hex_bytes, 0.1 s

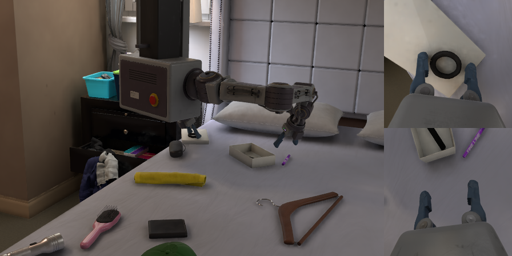R 373 554 1791, -20 87 46, 91 -1 41, 72. L 25 651 2221, 42 88 23, 47 0 -88, 72. Base. Camera 688, 1 27 96, 100 -2 0

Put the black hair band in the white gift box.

8008008008008008000008008008008008008008E3800800800
